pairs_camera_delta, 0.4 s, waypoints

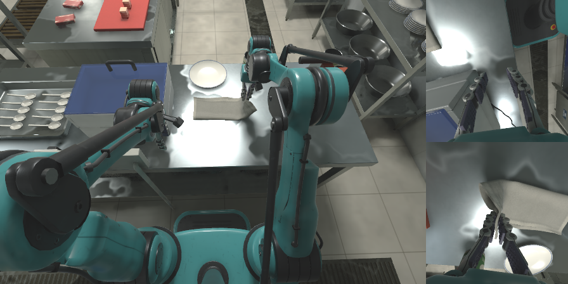R 147 -203 924, -4 47 88, -100 -3 -2, 7. L -182 -10 770, -1 47 88, -3 88 -47, 47. Camera 798, 0 -47 -88

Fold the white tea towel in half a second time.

R: position x=-8 y=-5 z=-10 rotation rx=+0.2 ry=+0.9 rz=-0.4 grip=-1 | L: position x=+0 y=+0 z=+0
